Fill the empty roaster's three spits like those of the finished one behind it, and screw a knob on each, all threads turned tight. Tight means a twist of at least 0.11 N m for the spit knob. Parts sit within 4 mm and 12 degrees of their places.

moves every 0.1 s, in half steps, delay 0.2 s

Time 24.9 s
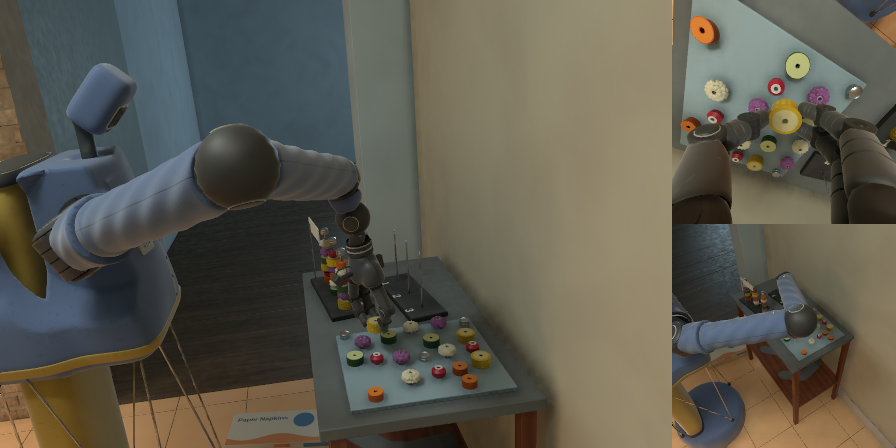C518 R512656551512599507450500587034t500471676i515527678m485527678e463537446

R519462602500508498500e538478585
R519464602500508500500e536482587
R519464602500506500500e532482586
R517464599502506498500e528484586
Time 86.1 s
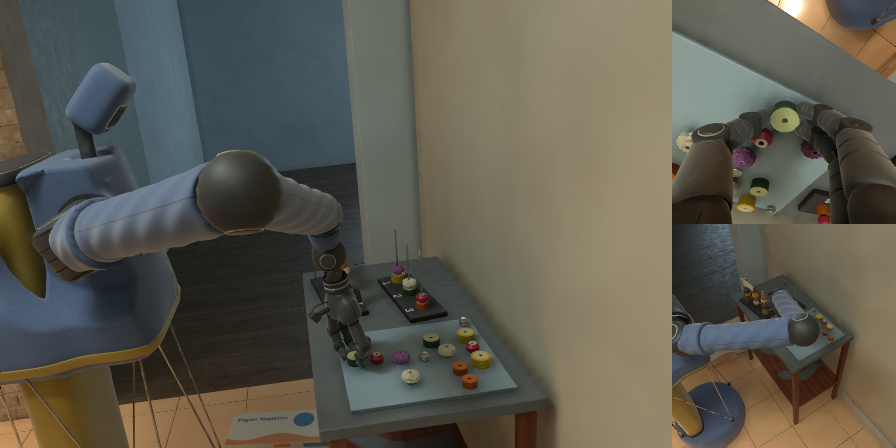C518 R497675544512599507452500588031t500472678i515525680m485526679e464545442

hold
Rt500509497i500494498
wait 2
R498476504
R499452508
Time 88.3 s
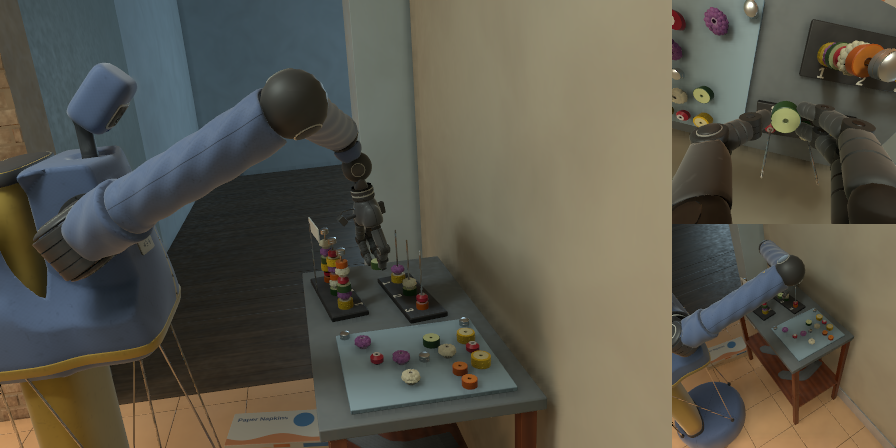C518 R518640607513599504465500594031t500473676i515526678m485527678e481522502

R528462592502506498500e504494588
R528462594502506500500e500496592
R530466594500506498500e497500598
R529472596500506498500e487490605
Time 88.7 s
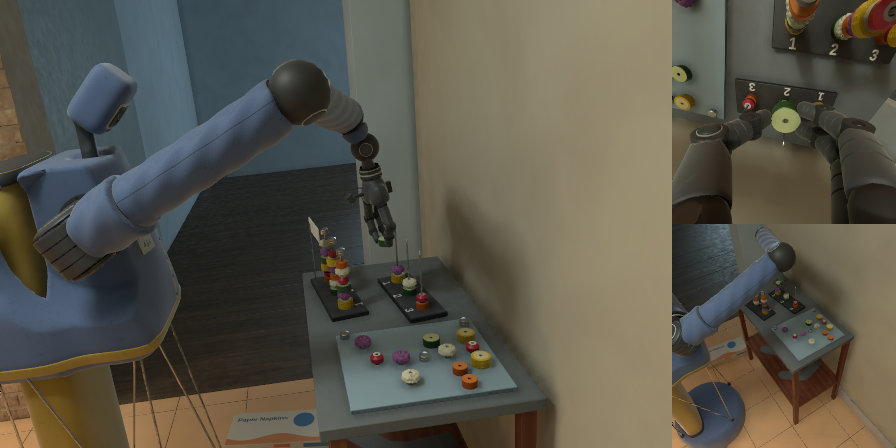C518 R525632627513599504470500595031t500473676i515526678m485527678e482519522

R526484588500506498500e479482601
R521494572500504498500e486498583
R511506545e499514548
R507514521502502498500e507518521
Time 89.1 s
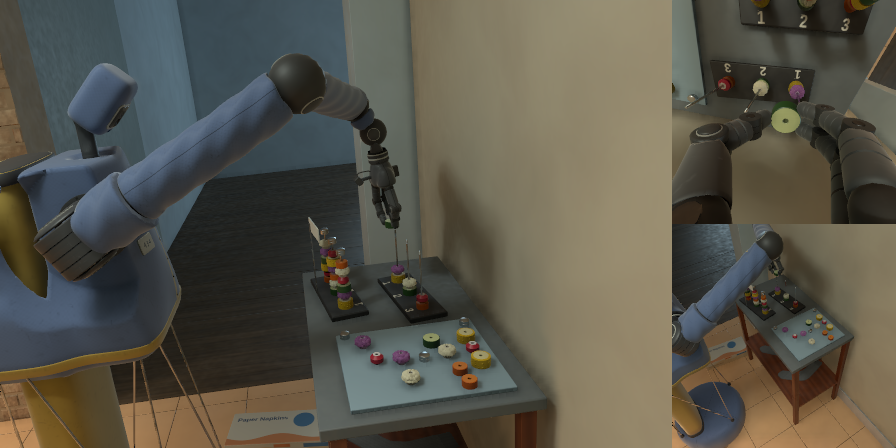C518 R531627648513599503474500597031t500473676i515526678m485527678e479516545

R502510504
R498502500
hold
hold
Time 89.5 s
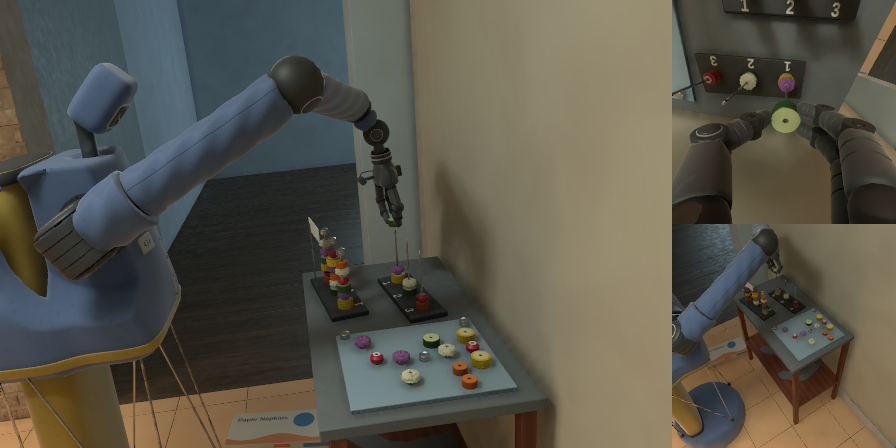C518 R534629654513599503476500597031t500473676i515526678m485527678e479518552

hold
hold
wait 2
R498498500
hold
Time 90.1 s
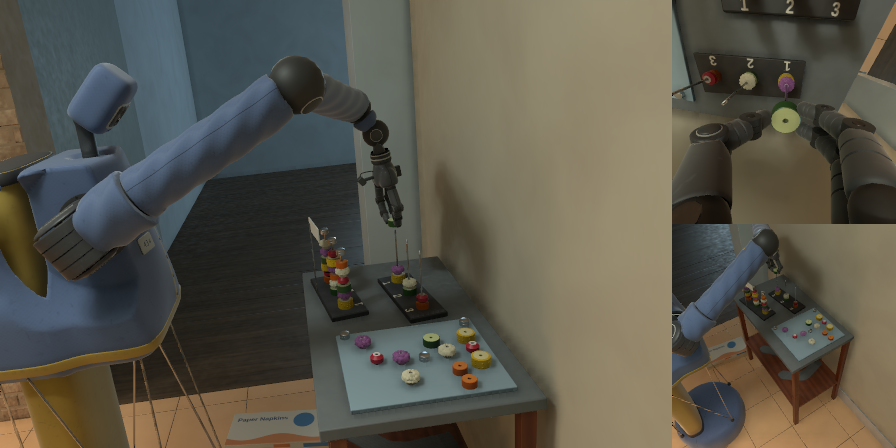C518 R533629654513599504476500597031t500473676i515526678m485527678e479518552

hold
hold
R496510502
R494520500
R496522500
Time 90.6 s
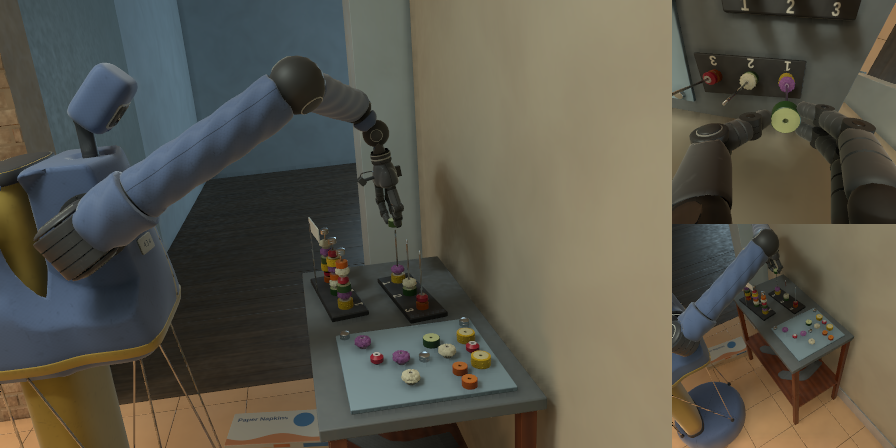C518 R533630654513599504476500597031t500473676i515526678m485527678e479518552

R498522502
R496532502500500498500
R496548500500500494500
R496566500503498486500e517532493
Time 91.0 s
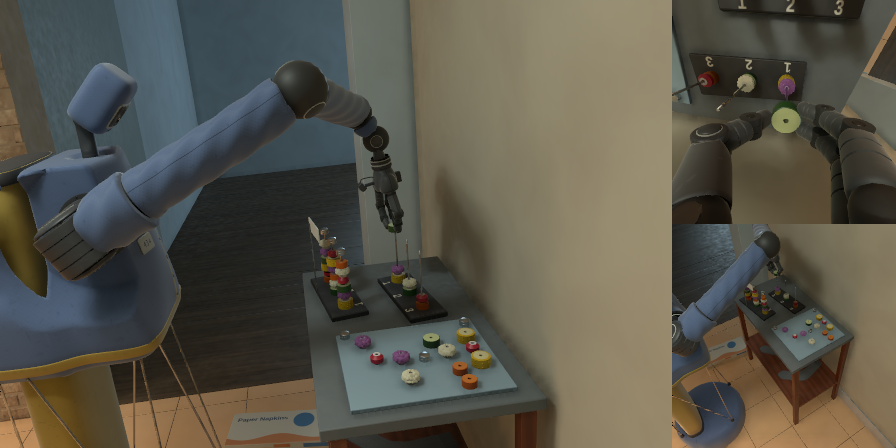C518 R533634654513599504476500597031t500473676i515526678m485527678e480521551

R494582500506498478500e519536489
R492584497506500476500e521540491
R494576498503500482500e518542497
R496556500503500490500t500507498m500492498e514536503
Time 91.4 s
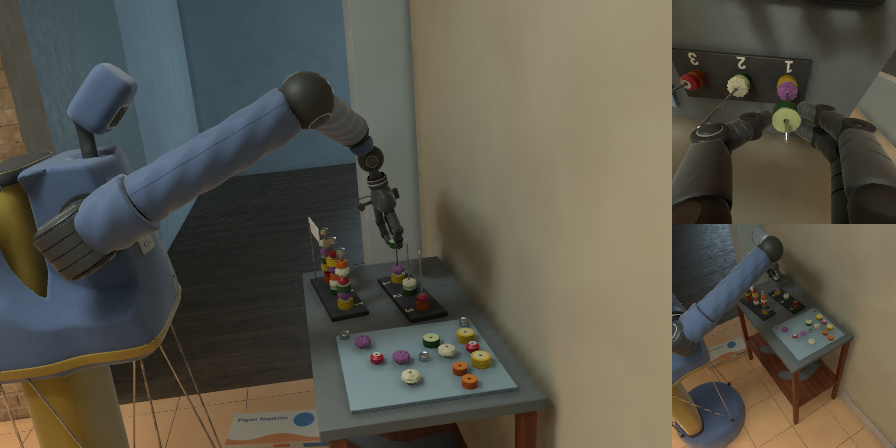C518 R533649654523597506475500597031t500474676i515526678m485527678e484527550

R498534500t500505499i500494499m500493499
R498514500t500502500i500498500m500498500
R498504500t500499500i500501500m500501500
Rt500498500i500502500m500502500
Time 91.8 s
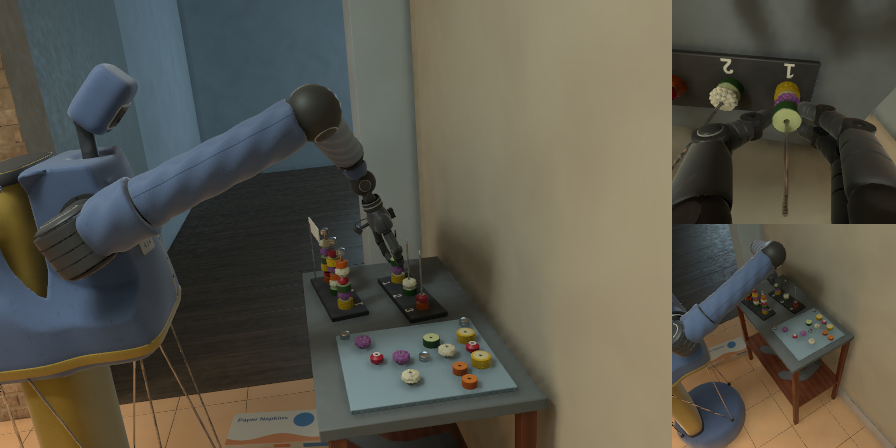C518 R532662654531595508476500597031t500474676i515527678m485528678e486533549

Rt500497500i500503500m500503500
Rt500496500i500504500m500504500
Rt500494500i500505500m500505499
Rm500503499
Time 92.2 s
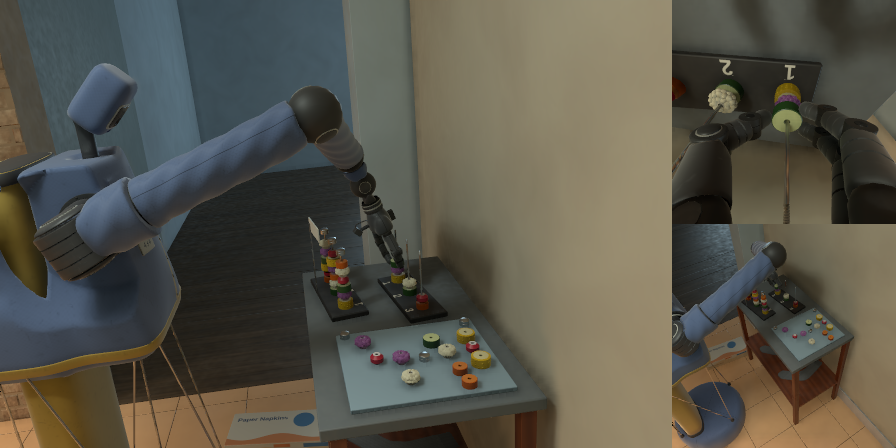C518 R532662654531595508476500597036t500472676i515529678m485531679e487534549

Rt500497500i500502500m500500499
Rm500499500
Rt500499500
hold
hold
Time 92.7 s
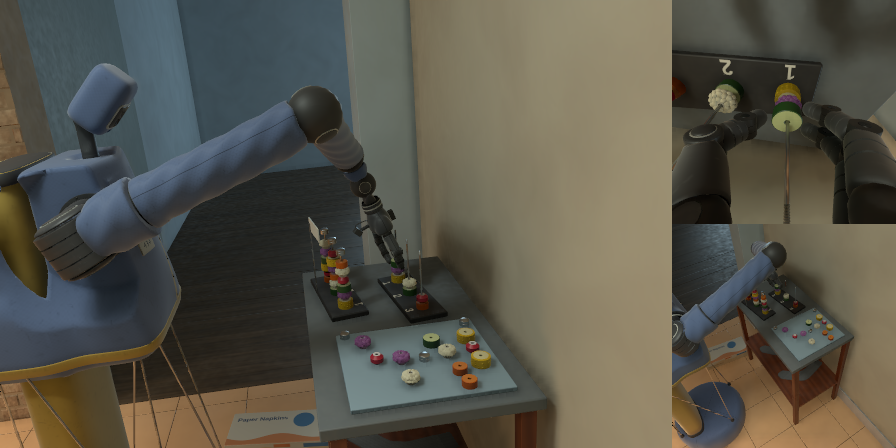C518 R532662654531595508476500597046t500465676i515534678m485534678e487534549

R496474502
R494446500498500502500
R488420499497500510500e484462497
R484402499497500518500e480454499
R480394495494500522500e478454498
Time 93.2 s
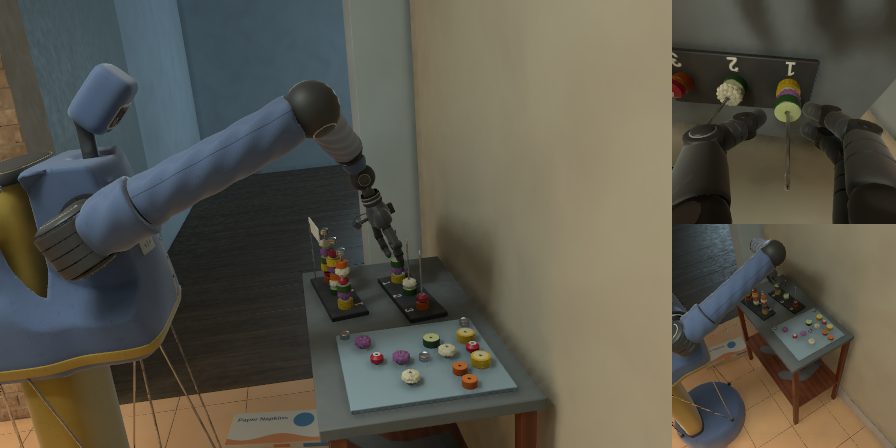C518 R532655653529595507475500597046t500465677i515534678m485534678e486531549

R473400486494500522500t500503500i500497500m500497500e478456494
R456426463495494516500m500498500
R444454438495486508500m500498500
R445484418498484504500t500502500i500498500m500498500
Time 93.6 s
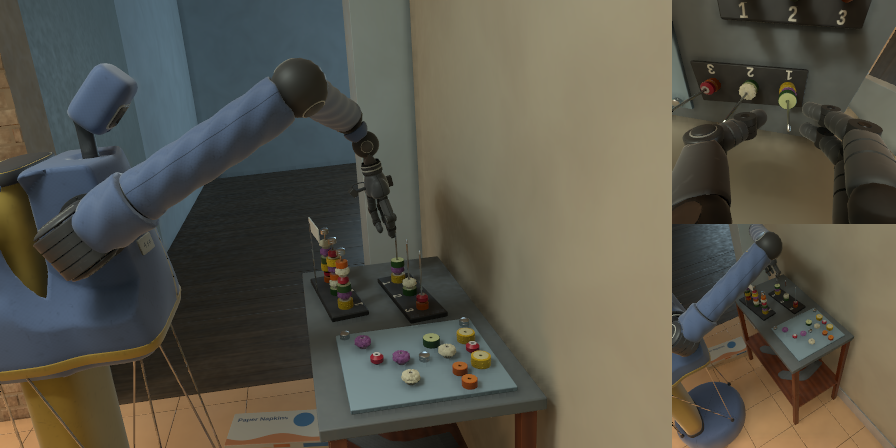C518 R527634650515599504475500597044t500467676i515533678m485533678e480519546

R458502407498486504500t500500501i500499500e500490406
R487516403498484504500t500499500m500499500e502500410
R513524405498480504500t500499500e504510414
R527528406498480504500e504516420
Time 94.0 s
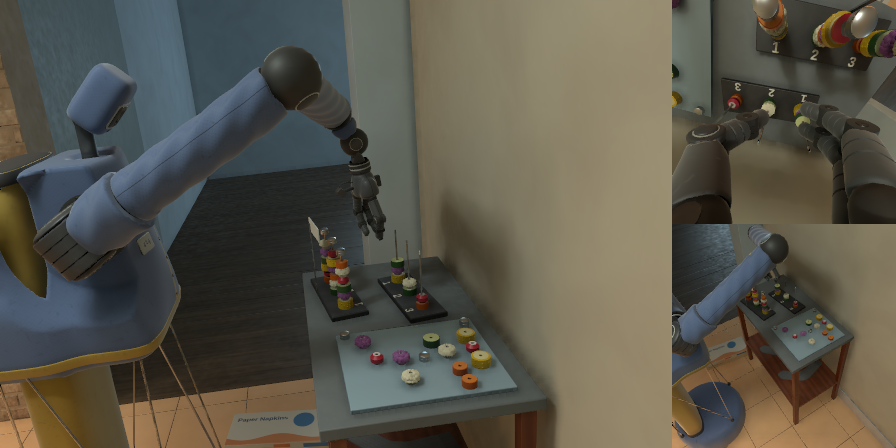C518 R517631631513599505463500593040t500468677i515530678m485530678e479513528

R531526406498482502500e501516424
R533526406498484502500e499518426
R533526404498484502500e497518428
R535526406498484502500e497518432
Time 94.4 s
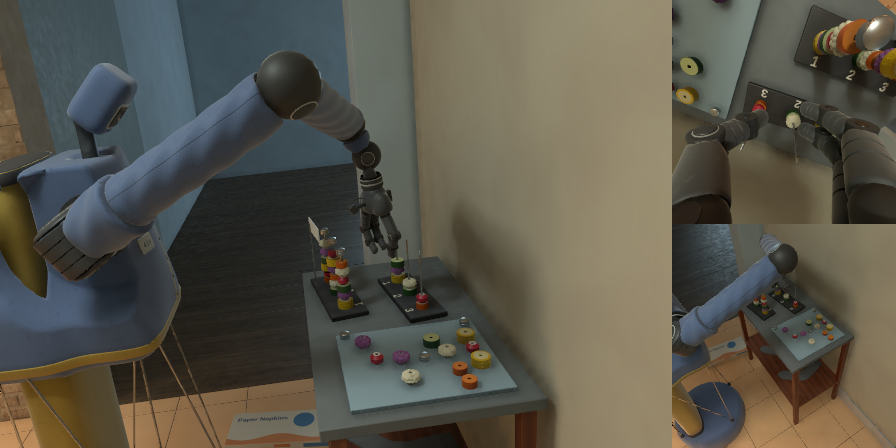C518 R524637610511599506450500587041t500468677i515530678m485530678e479515509

R534524408498484502500e496520438
R535526406498484502500e492520435
R535526406498484500500e490520437
R535524406498482500500e490518441
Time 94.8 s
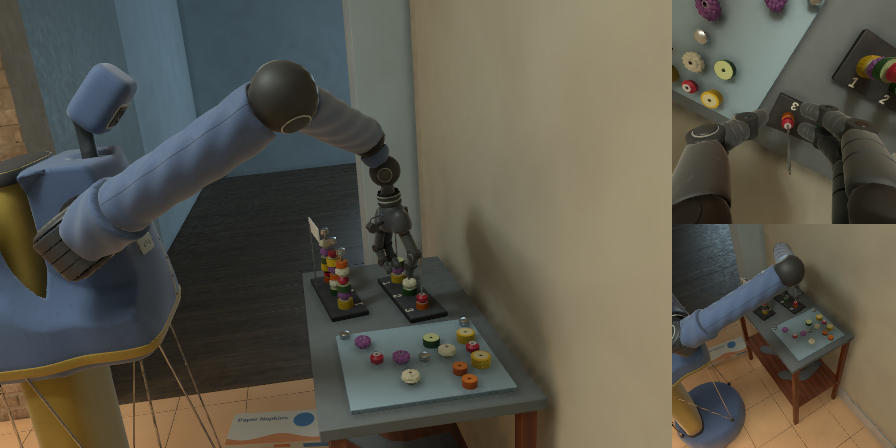C518 R532644588508599506439500580041t500468677i515530678m485530678e477518493

R533524406498482500500e492524441
R532526408498484500500e499548434
R535526406498484502500e498552436
R535526406498484502500e496552440
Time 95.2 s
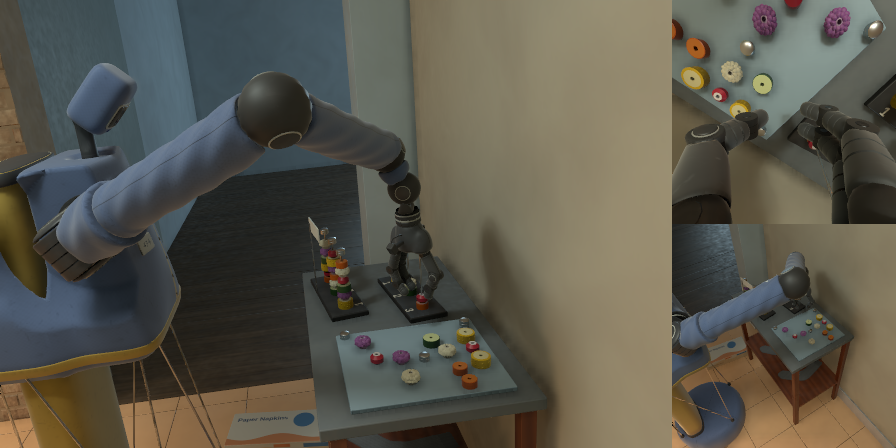C518 R540650567507600506429501571040t500468677i515530678m485530678e475522479

R535524406498484500500e496552444
R533526406498484500500
R534524408498484500500e495542458
R530522420498486500500e499550462
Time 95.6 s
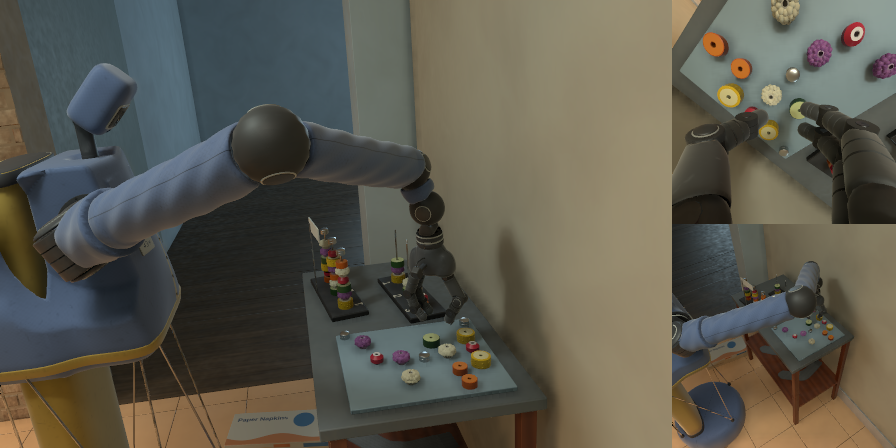C518 R548657545505600507421500561041t500468677i515530678m485530678e473533465

R525520432498488500500
R517512451498492500500
R510504473498496500500
R503500490
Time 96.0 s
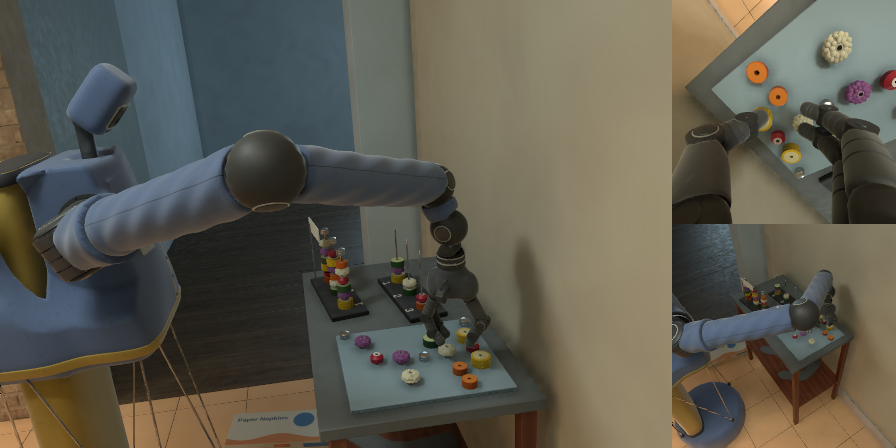C518 R555662528504600507415500552041t500468677i515530678m485530678e471541456

hold
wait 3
R498496502
hold
R498494504
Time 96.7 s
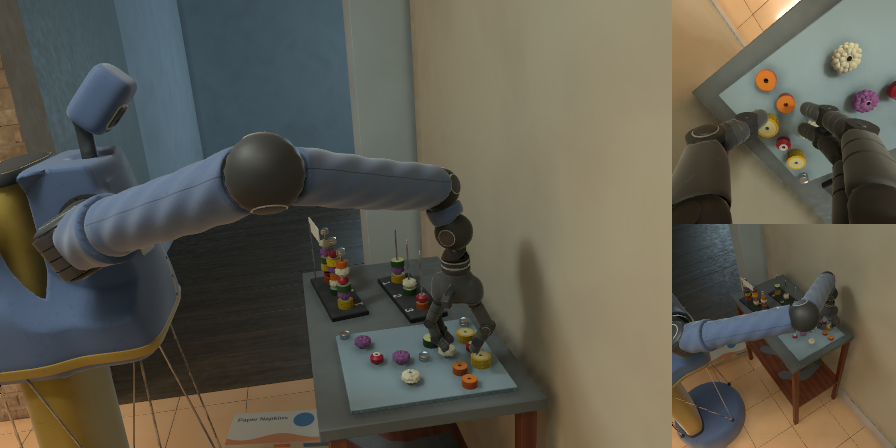C518 R556663525504600506414500552041t500468677i515530678m485530678e471542455

hold
hold
hold
R498518502500498500500
R498538502
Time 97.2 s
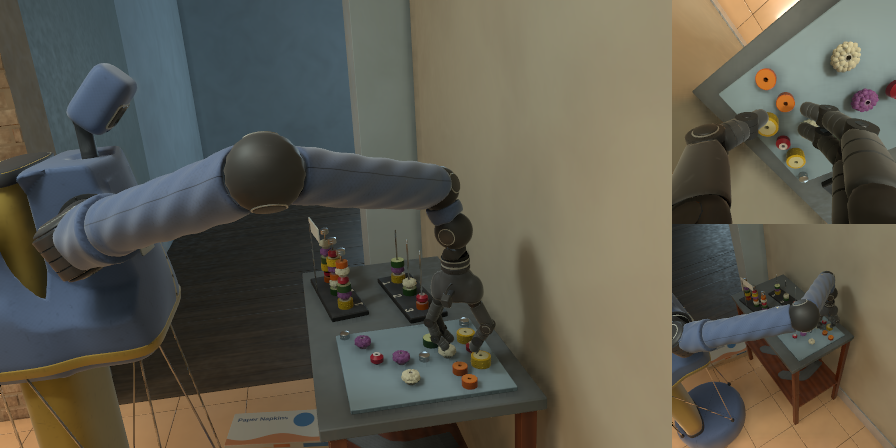C518 R556662526504600506414500552041t500468677i515530678m485530678e471542455

R498548502
R498546502t500504500i500496500m500497500
R496536502t500512500i500488500m500489500e508520503
R496522502t500512500i500488500m500489500
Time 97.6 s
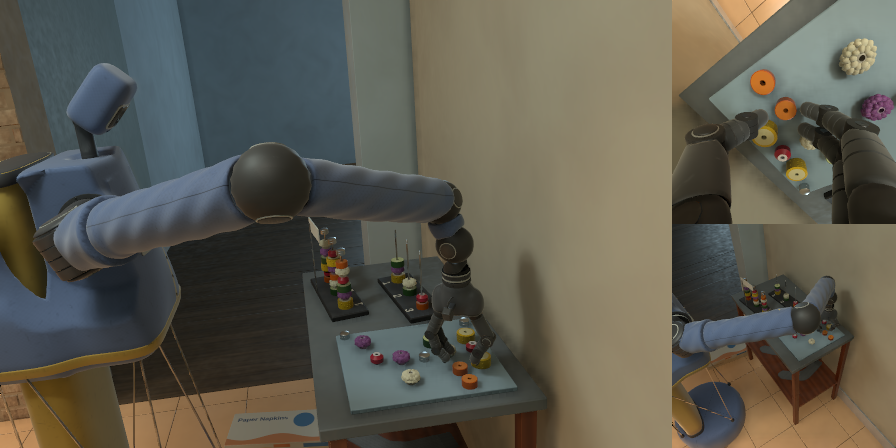C518 R556671526503600506414500551040t500468677i515530678m485530678e473546455

R498508502t500501500i500499500m500499500
R498502502t500502498i500498498m500500499
Rt500506497i500495497m500497498
Rt500509497i500494498m500495498
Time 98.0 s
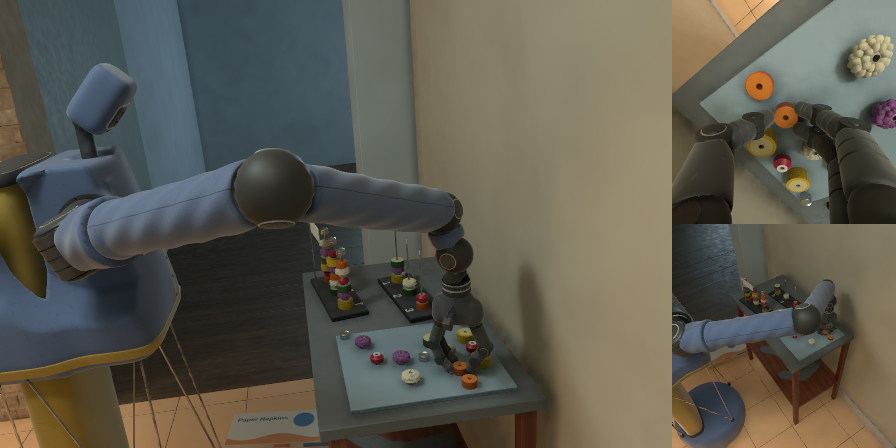C518 R556675526504600506414500551026t500475677i515523679m485523678e474548455

Rt500507498
Ri500494499
Rt500504499i500496499m500498500
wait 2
R498472502m500497499
R495448508500502500500
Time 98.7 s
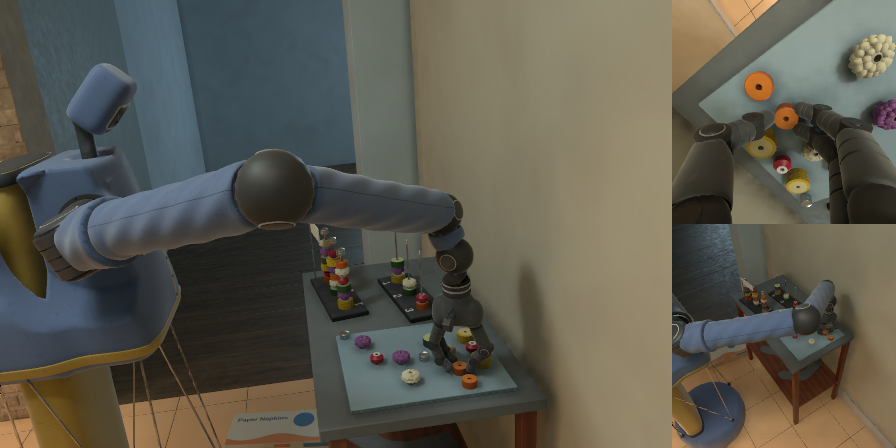C518 R556676526503600506414500551024t500477676i515522678m485523677e474549455

R492432524500504500500
R493428544500508500500
R489432567500516500500e511470537
R486442585498520500500
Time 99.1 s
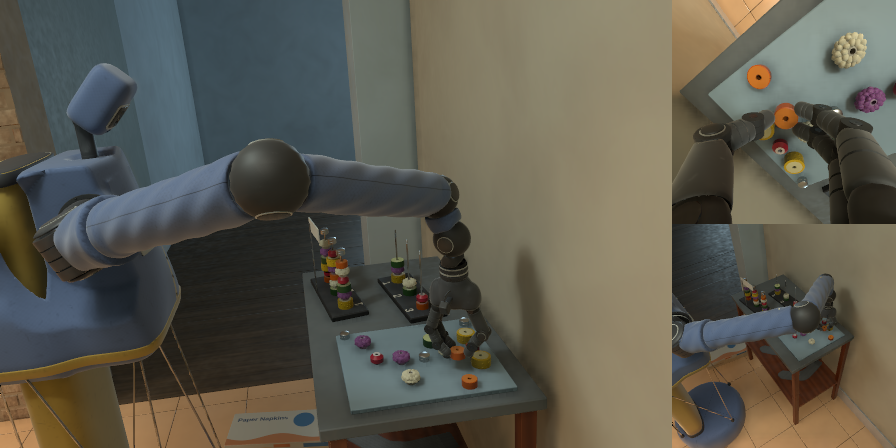C518 R556665529504600506415500553024t500476676i515522678m485523677e472545455

R486442593498522500500
R484444593500522500500t500506498i500495499m500496499
R484444593500520500500t500507498i500494499m500495499e518478555
R483442595500520500500t500508498e518476561
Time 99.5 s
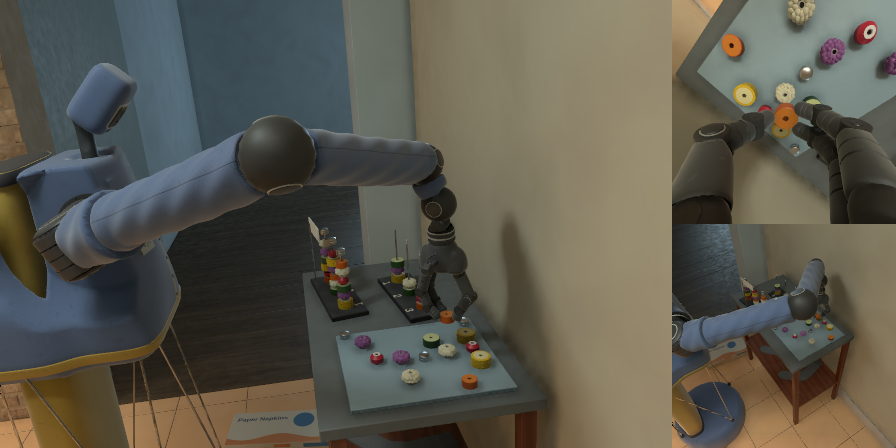C518 R553652548505600505424500565024t500476676i515522678m485523677e475538465

R483442595500522500500e516472565
R483442597502522500500i500493498m500494499e507450577
R483446597500522500500e507454579
R481448599500524500500e511472577
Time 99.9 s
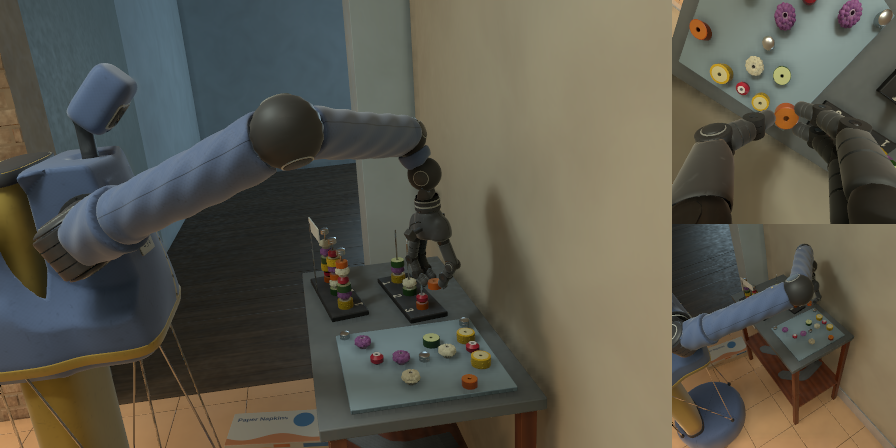C518 R549640568506600504436500577023t500477676i515523678m485523678e478531478

R483458599502522500500e508472581
R483466603502520500500e504464590
R483472605500520500500e508480593
R481482607500520500500e514500589
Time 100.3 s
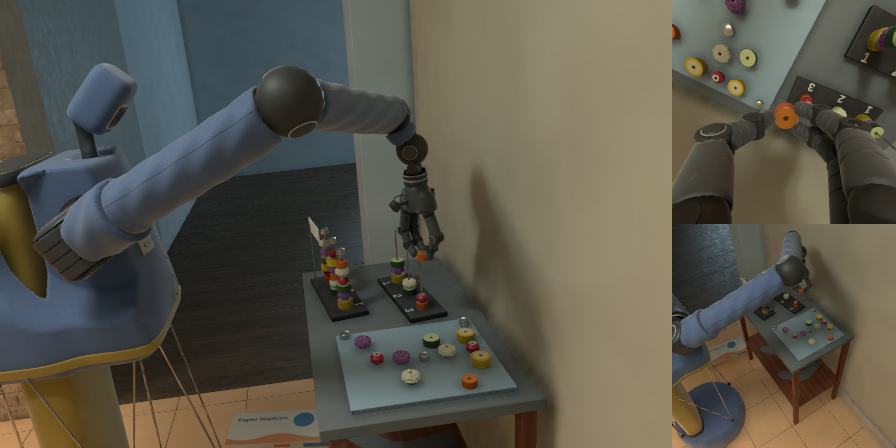C518 R546630590506600504451500587023t500477676i515522678m485522678e479521496

R482490609500520498500e516510589
R483496607500520498500e506498595
R481498597502520500500e496486594
R484498583502518500500
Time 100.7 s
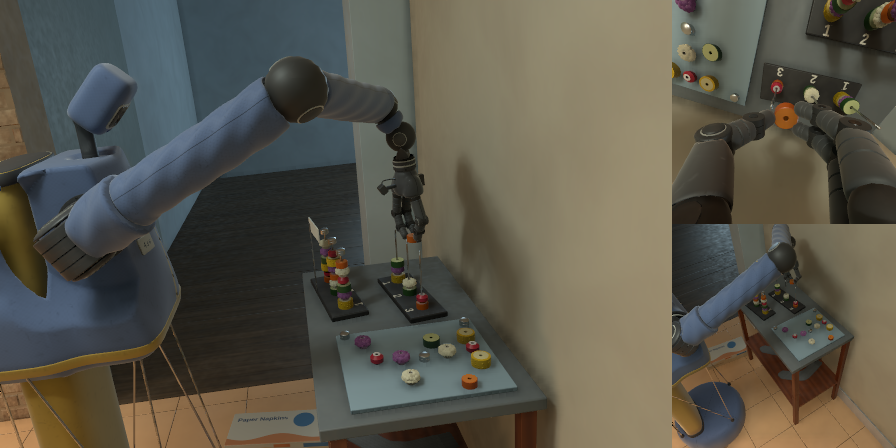C518 R542627614507600502465500594023t500477676i515522678m485522678e481518516

R488506553500510498500
R494514526500504498500t500506498i500494498m500495498
R497510510i500495498m500496498
R498502502t500505498
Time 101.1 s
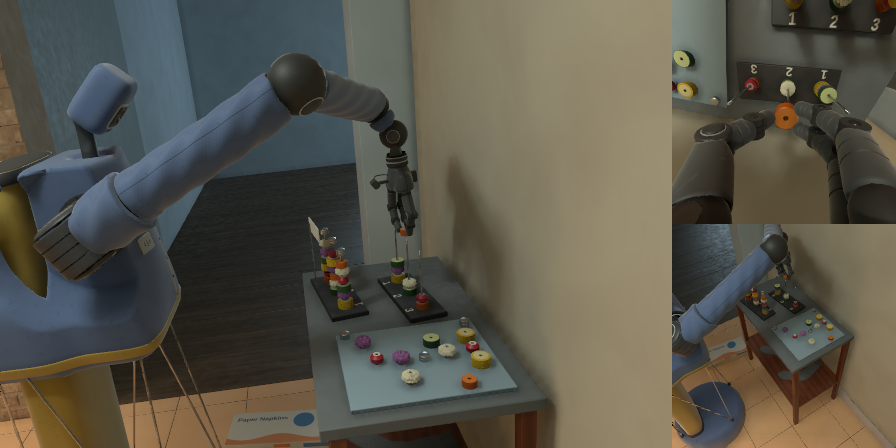C518 R540629629507600501475501597023t500477676i515522678m485522678e480517533

Ri500495499
hold
hold
hold
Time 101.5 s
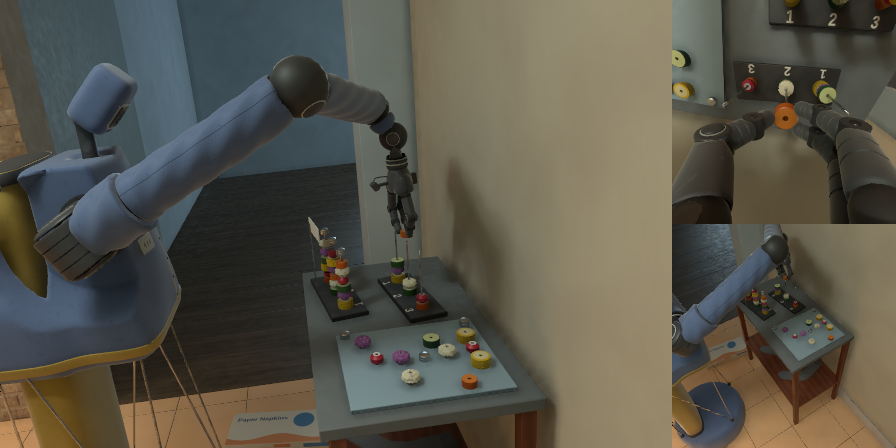C518 R540630630507600502475500597023t500476676i515522678m485522677e481518534

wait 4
R498500500
hold
R498498502
hold
